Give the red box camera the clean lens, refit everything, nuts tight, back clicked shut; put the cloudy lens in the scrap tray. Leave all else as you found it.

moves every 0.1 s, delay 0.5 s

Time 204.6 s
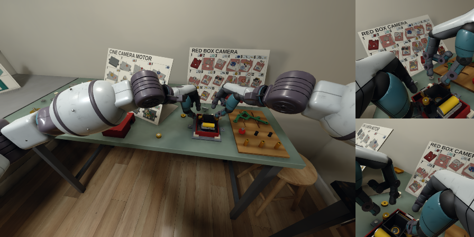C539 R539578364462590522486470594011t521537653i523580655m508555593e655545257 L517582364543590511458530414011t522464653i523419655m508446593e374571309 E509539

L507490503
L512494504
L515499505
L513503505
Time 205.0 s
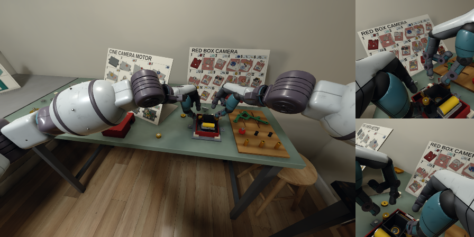C539 R539578364462590522486471594011t521536653i523580655m508555593e655545256 L517582364543590510458530414011t522464653i523419655m508446593e374570309 E509539

L509506504
L504509503e502502501
R500510501 L502512502e500503499
R500505501 L501513502e498505497
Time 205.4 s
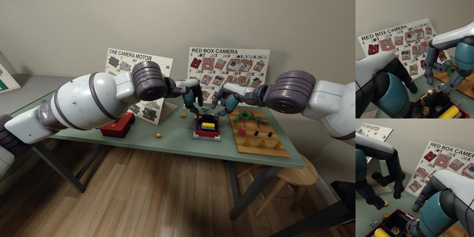C539 R539578364462590522486470594011t521536653i523580655m508555593e655545257 L520577365543590510458530414011t522464653i523419655m508446593e377569312 E509539

R501500501 L500512501
R501495500 L500512501
R503492499t498491501 Lt498503501
R507493498t502503500 Lt497505501
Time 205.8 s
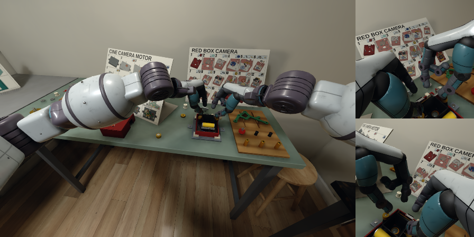C539 R539578364462590522486471594011t521536653i523580655m508555593e655545256 L524579366543590510458530414011t522464653i523419655m508446593e381570314 E509539

R511497496t504511499 Lt496506501
R513503494t504512499 Lt496507501
R512508493e507498485
R508514496t502504499 Lt496508502
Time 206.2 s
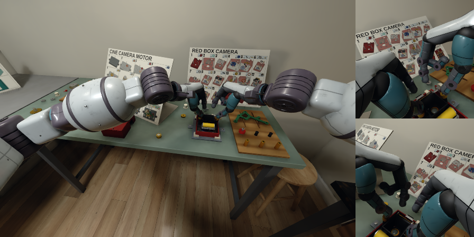C539 R539577364462590522486471595022t517525654i523580655m508555593e655544257 L524581366543590510458530414008t524461652i523419655m508446593e380571314 E509539

R503517500 Lt495508502
R501514502
Lt495509502
Lt495510502
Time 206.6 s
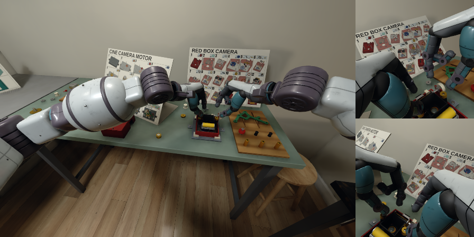C539 R543575362462590523486470594016t520532654i523580655m508555593e658544252 L524581366543590510458529414008t523461652i523419655m508446593e380570314 E509539

Lt494510502
hold
Lt494511502
R500502502
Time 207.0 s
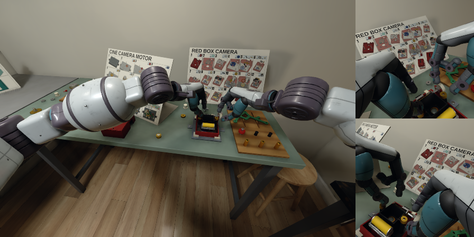C539 R545581360462590523486470594012t521536653i523580655m508555593e659545250 L524581366543590510458529414008t523461652i523419655m508446593e380570314 E509539

R500503503 Lt494512502
hold
Lt493513502
hold
Lt493514502
R500501507
R499500518
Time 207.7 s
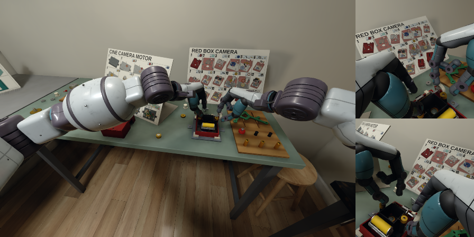C539 R545581361462590522486470594012t521536653i523580655m508555593e658545250 L524581366543590510458529414009t522462653i523419655m508446593e380570314 E509539

R496501522 Lt493515501
R490503514
R490504503
R497503496 Lt493515502
R501503492500501500500t502499501e503499494
R500502491e504498493 Lt493515502
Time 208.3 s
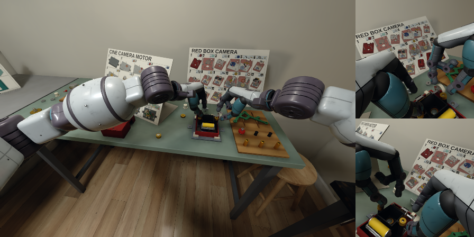C539 R545581364462590522486470594012t521536653i523580655m508555593e657545252 L524581366543590510458530414009t522462653i523419655m508446593e380570314 E509539

R497502491t503495502e502499496 Lt493516502
R493502492t504493502
R490502494t505492502
R487502498t507493502 Lt493516502
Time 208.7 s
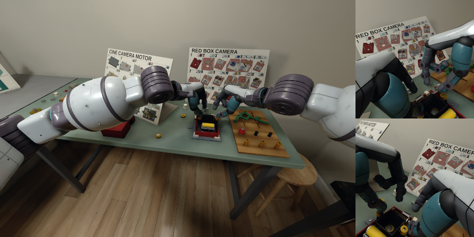C539 R542582366462590522486470594009t519538652i523580655m508555593e656546255 L524581366543590510458529414010t522463653i523419655m508446593e380570314 E509539

R488502498t509497501
R494502493t508503500
R505501493t505505499
R519499501 Lt493517501
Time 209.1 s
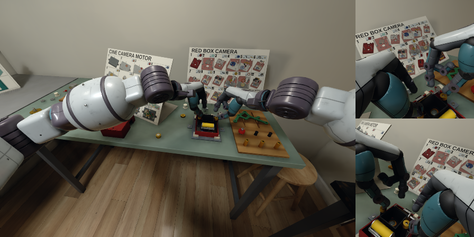C539 R542581363462590523487470594008t517539652i523580655m508555593e656546254 L524580366543590510458529414011t521464653i523419655m508446593e380570314 E509539

R523499512t499503499
R512500523t496502500e498495505
R498502524 Lt493517502
R489504514t497501500 Lt493517502
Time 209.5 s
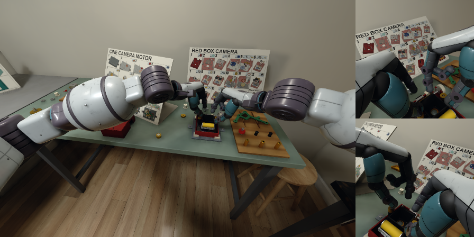C539 R538582360462590523486470595016t523531654i523580655m508555593e656546255 L524580366543590510458530414010t522463653i523419655m508446593e380570314 E509539

R490505503 Lt493517502
R497503496 L501512501
R502502492
R501501491t502496501
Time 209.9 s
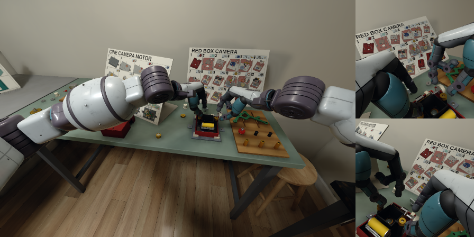C539 R545581364462590523486470594012t524535653i523580655m508555593e657545252 L524580366543590510458530414011t521464653i523419655m508446593e380570314 E509539

R497501491t503495501 Lt493517502
R493502492
R490502495t505494501
R488502499t507495501
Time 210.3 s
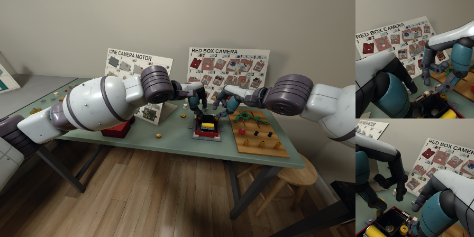C539 R542582366462590523486470595009t520539653i523580655m508555593e656546256 L524580366543590510458530414011t521464653i523419655m508446593e380570314 E509539

R489502498t508499501
R494502493t508504500 Lt495516501
R505501493t504506500e505495491
R519499500t503504500
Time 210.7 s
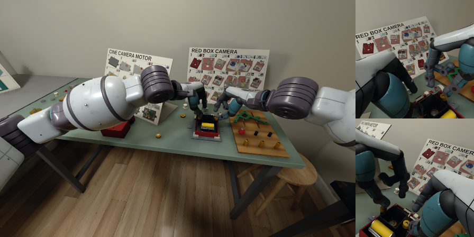C539 R542582362462590523487470594010t517537653i523580655m508555593e656546254 L524580366543590510458530414011t521464653i523419655m508446593e380570314 E509539

R522499512t499503500
R512500523t497501499 Lt493516502
R499502524t496500499
R489504514
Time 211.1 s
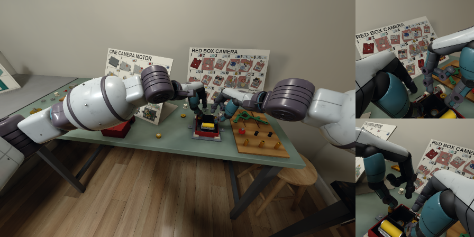C539 R538582360462590523486470595016t523532654i523580655m508555593e656547255 L524580366543590510458530414011t522464653i523419655m508446593e381570314 E509539

R490504503 Lt494515502
R497503496
R501502492
R501502491t502497501
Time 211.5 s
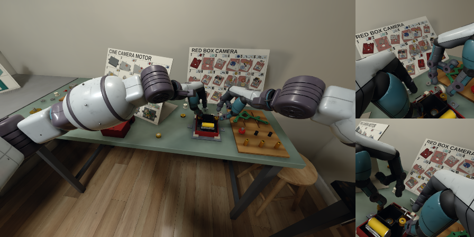C539 R545581364462590523486470594011t524536654i523580655m508555593e657545252 L524580366543590510458530414011t521464653i523419655m508446593e380570314 E509539

R497502491t503496502
R493502492t503495502
R490502495t505494502e499497503
R488502498t507495502e496499507 Lt495514502
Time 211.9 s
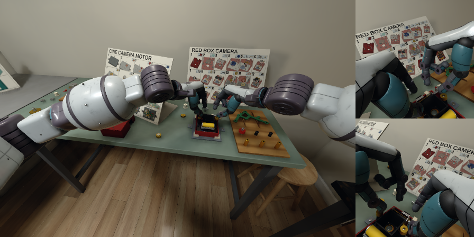C539 R542581366462590523486470595009t520538652i523580655m508555593e656546256 L524580366543590510458529414011t521464653i523419655m508446593e380570314 E509539

R489501498t509499501e497502505
R494502493t508504500e500502499
R505501493t505506499e504499491 Lt495514502
R519499500t503504499e507496485
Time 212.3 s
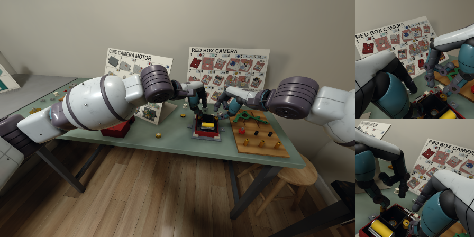C539 R542581362462590523487470594010t517538653i523580655m508555593e656546254 L524580366543590510458529414011t521464653i523419655m508446593e380570314 E509539

R523499512t500503499e505494490
R512500523t496501499
R498501524
R489504514
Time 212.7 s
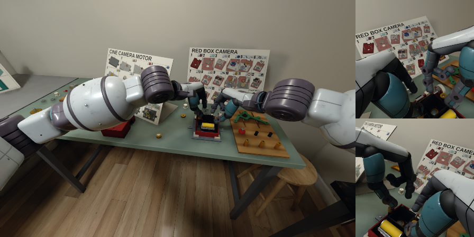C539 R538582360462590523486470595016t523532654i523580655m508555593e656546255 L524580366543590510458530414011t522464653i523419655m508446593e381570314 E509539

R490505503
R497503496
R502502492 Lt494514502
R501502491
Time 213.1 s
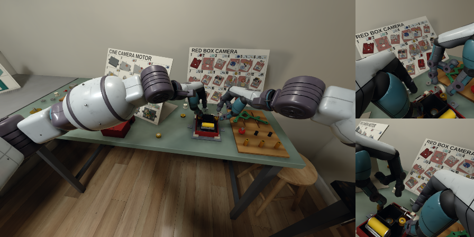C539 R545581364462590523486470594011t524536653i523580655m508555593e657544252 L524580366543590510458530414010t521463653i523419655m508446593e380570314 E509539

R497502491t502495502
R493502492t503494502
R490502495
R488503498t507494502
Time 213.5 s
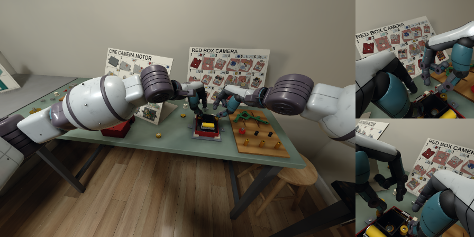C539 R542581366462590523486470595009t520539652i523580655m508555593e656545256 L524580366543590510458529414011t522464653i523419655m508446593e380570314 E509539

R489503498t509498501 Lt496514502
R494502493t508503500
R505501493t505505499
R519499500t503504500e508493484
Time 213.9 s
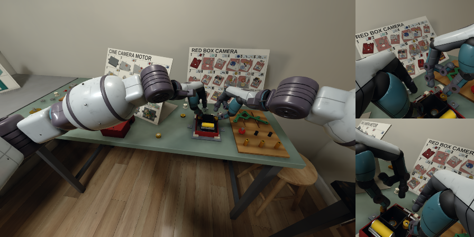C539 R542581362462590523487470594009t517538652i523580655m508555593e656546254 L524580366543590510458529414011t521464653i523419655m508446593e380570314 E509539

R523499506t499503500
R514500506t496502500
Rt496501499
hold
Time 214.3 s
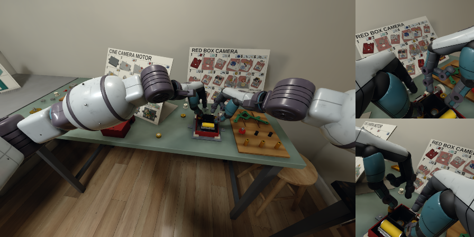C539 R538581360462590523486470595016t523531654i523580655m508555593e656546254 L524580366543590510458529414010t522464653i523419655m508446593e381570314 E509539

hold
R499501513
R496501523
R491504519
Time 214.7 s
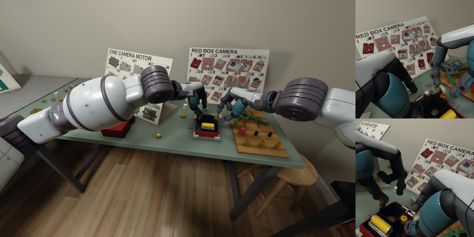C539 R545581360462590523486470594012t524535654i523580655m508555593e658545250 L524580366543590510458530414010t521464653i523419655m508446593e380570314 E509539

R488505507
R494504498
R500502493 Lt494515501
R501502491t503497501
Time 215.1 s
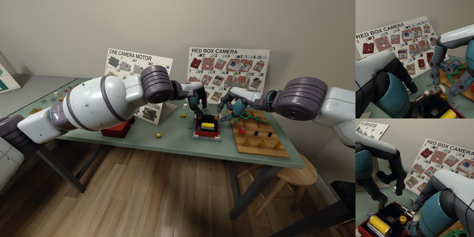C539 R545581362462590523486470594012t522536653i523580655m508555593e658545251 L524580366543590510458530414010t521463653i523419655m508446593e380570314 E509539

R498502490t504495502
R494502491e501498498
R491502494t506494502
R488502497t508495501 Lt495514502
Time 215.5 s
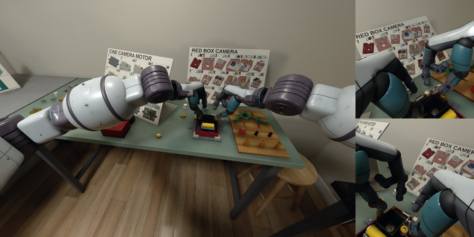C539 R542582366462590522486471595009t519538652i523580655m508555593e656546256 L524580366543590510458529414011t522464653i523419655m508446593e380570314 E509539

R488502500
R493501496t507503500 Lt496514502
R500500491t503505499
R513499496t504505499 Lt495514502
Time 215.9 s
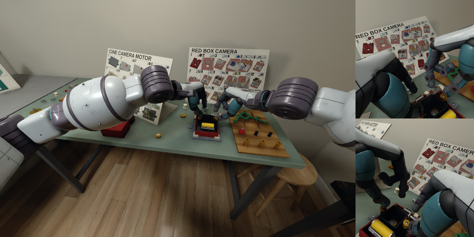C539 R542582362462590523487470595010t517537653i523580655m508555593e656546254 L524580366543590510458529414011t521464653i523419655m508446593e380570314 E509539

R523499507t502504499
R518500519t498502500e501495498
R504501525t496501500e495496512
R492503519t496500500 Lt495514502
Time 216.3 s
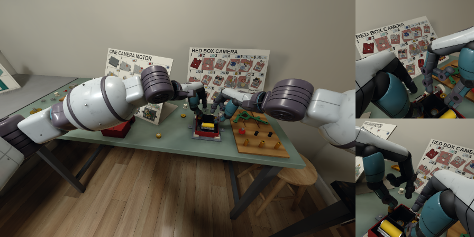C539 R538582360462590523486470595016t522531654i523580655m508555593e656546255 L524580366543590510458529414011t522464653i523419655m508446593e381570314 E509539

R488505507
R494504498 Lt494513502
R501503493
R501502491t503496501
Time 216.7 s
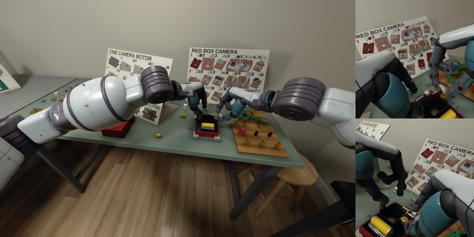C539 R545581362462590523486470595011t525536653i523580655m508555593e658545252 L524581366543590510458530414011t521464653i523419655m508446593e380570314 E509539

R498501490t503494502
R494502491t504492502
R491502493
R489503497t507492502
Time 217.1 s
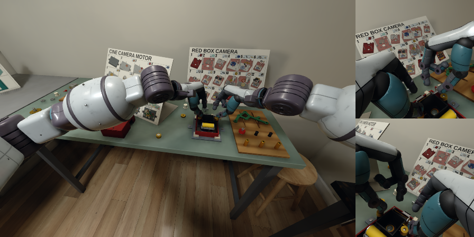C539 R542582366462590522486471595008t519539652i523580655m508555593e656546256 L524580366543590510458529414011t522464653i523419655m508446593e380570314 E509539

R488502500t509497501
R492502496t507502500
R500501491t504504499 Lt495513502
R513500496t504504499e507496486
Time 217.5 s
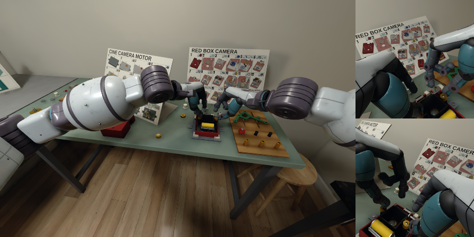C539 R542582363462590523486470594008t517539652i523580655m508555593e656546254 L524580366543590510458529414011t521464653i523419655m508446593e380570314 E509539

R523499506t502503500e508492485
R518500519t498503500
R505501526t496502500
R493503519 Lt495514502
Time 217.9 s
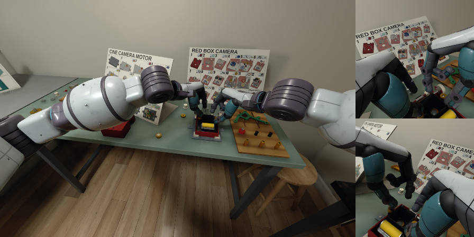C539 R538582360462590523486470595017t522530654i523580655m508555593e656547255 L524580366543590510458529414011t522464653i523419655m508446593e381570314 E509539

R487504507
R494503498
R500503493
R501502491t503497501
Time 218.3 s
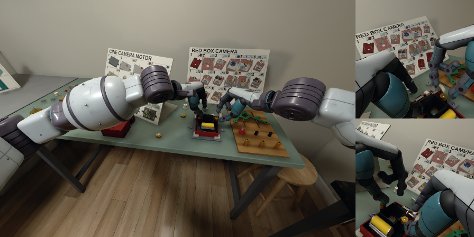C539 R545581362462590523486470594013t525535654i523580655m508555593e658545252 L524580366543590510458530414010t521463653i523419655m508446593e380570314 E509539

R499502490t504495501
R494502491t504493501 Lt495514502
R491502493t505492501
R488502497t507493502e497499506
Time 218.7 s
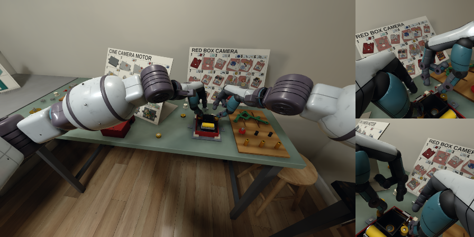C539 R542582366462590522486471595009t519538653i523580655m508555593e656546256 L524580366543590510458529414010t522463653i523419655m508446593e380570314 E509539

R488502500t508498501e496498508
R493502496t507502500
R500501491t504505500
R513499496t504504500
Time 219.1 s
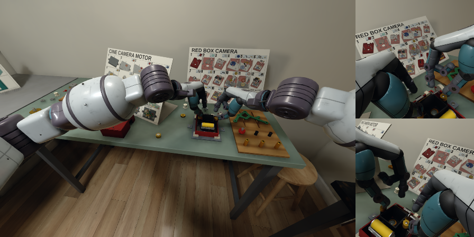C539 R542582362462590523487470594009t517539652i523580655m508555593e656546254 L524580366543590510458529414011t521464653i523419655m508446593e380570314 E509539

R523499507t502504500
R518500519t498502499
R505501525t496501500
R493503519t496500500
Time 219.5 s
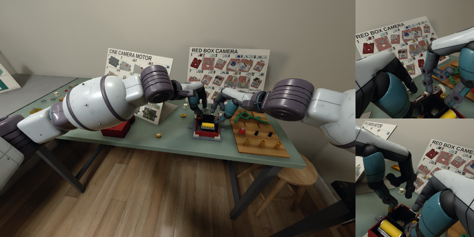C539 R538582360462590523486470595016t522531654i523580655m508555593e656546255 L524580366543590510458529414010t522463653i523419655m508446593e381570314 E509539

R488505507e494500512
R494504498
R500502493t502499500
R501502491
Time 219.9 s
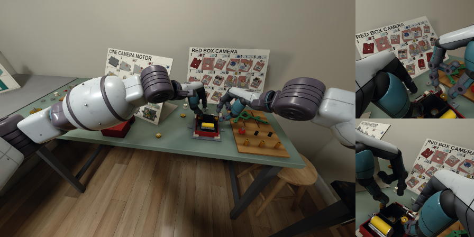C539 R545581362462590523486470594012t525535654i523580655m508555593e658545252 L524580366543590510458530414010t521463653i523419655m508446593e380570314 E509539

R498502490t504496501 Lt495515501
R494502491t504495501
R491502494t506493501
R488502497t508494501
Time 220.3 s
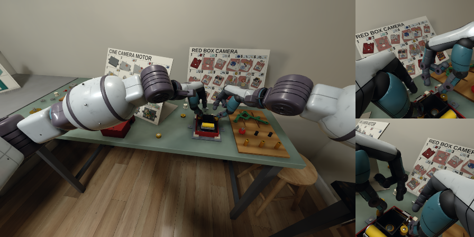C539 R542582366462590523486470595009t519538653i523580655m508555593e656545256 L524580366543590510458529414011t522464653i523419655m508446593e380570314 E509539

R488502499t509498501
R492501495t507503500 Lt496514502
R500500491t504505500 Lt495514502
R513500496t504504500
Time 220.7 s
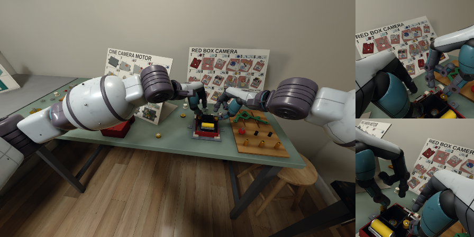C539 R542582362462590523486470594008t517539652i523580655m508555593e656546254 L524580366543590510458529414011t521464653i523419655m508446593e380570314 E509539

R523500505t502503500e508494484
R519500507t497502500
Rt496501500 Lt494513502
hold
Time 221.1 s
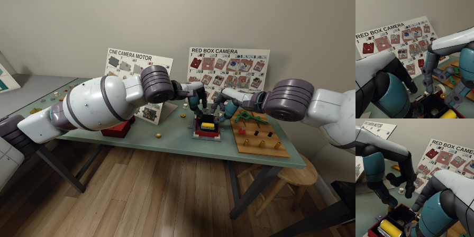C539 R538582360462590523486470595016t522531654i523580655m508555593e656547255 L524580366543590510458530414011t522464653i523419655m508446593e381570314 E509539

hold
R500501514
R498502524
R492504519
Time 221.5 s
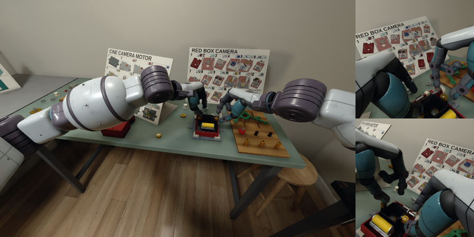C539 R545581360462590523486470594012t525535654i523580655m508555593e658545250 L524580366543590510458530414011t522464653i523419655m508446593e380570314 E509539

R488505507
R494503498
R500503493
R500502491t503497500
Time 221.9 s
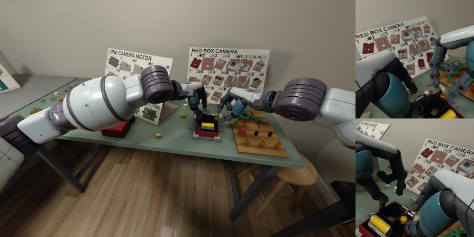C539 R545581362462590523486470594011t522536654i523580655m508555593e658545251 L524580366543590510458530414010t521463653i523419655m508446593e380570314 E509539

R498502491t503495501e503496495 Lt495513502
R494502492t504494501e501499498
R491501493t505493502e499502501
R488502496t507492502e498500505
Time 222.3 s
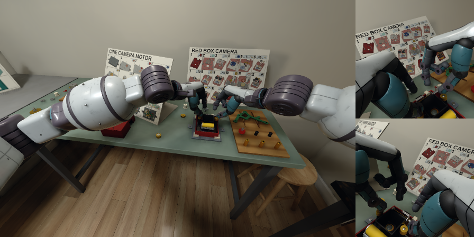C539 R542582366462590522486471595009t519538653i523580655m508555593e656546256 L524580366543590510458529414011t521464653i523419655m508446593e380570314 E509539

R487503498t510495502e496502508
R491502495t511499501e499502502
R499501492t506503500
R513499496t505503499 Lt495513502
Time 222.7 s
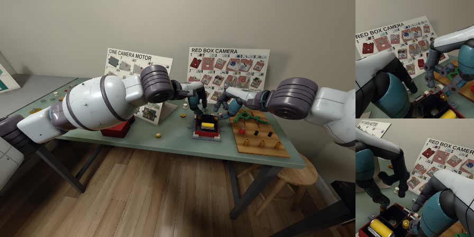C539 R542582363462590523487470594007t517540652i523580655m508555593e656546254 L524580366543590510458529414011t521464653i523419655m508446593e380570314 E509539

R523498506t503503499
R518499519t498503499
R504501526t496502500
R493504519t496501500
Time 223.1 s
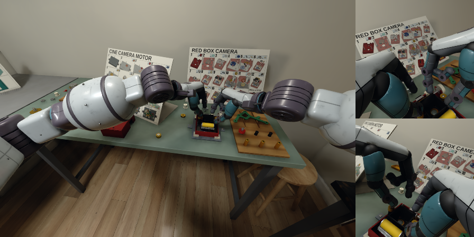C539 R538582360462590523486470595016t522531654i523580655m508555593e656546255 L524580366543590510458529414010t522463653i523419655m508446593e381570314 E509539

R488505507t497501500e494501512
R494504498e498500503 Lt494513502
R500503493e502501495
R501502491t503497501e503501493
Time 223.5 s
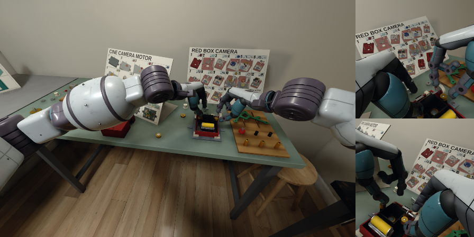C539 R545581362462590523486470594013t526534653i523580655m508555593e658545252 L524580366543590510458530414010t521463653i523419655m508446593e380570314 E509539

R499502490t503494502e503500494
R494502491t504492502
R491502493t505491502
R488502497t507492502
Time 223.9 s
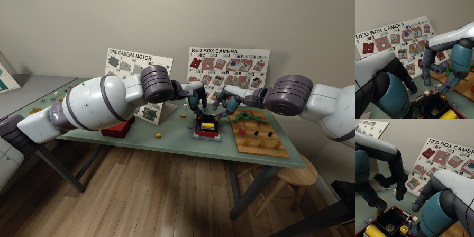C539 R542582366462590523486471595009t519538652i523580655m508555593e656546256 L524580366543590510458529414011t522464653i523419655m508446593e380570314 E509539

R487502498t510492502
R490502494t512498501
R498501491t508503500
R513500496t503504499 Lt495514501
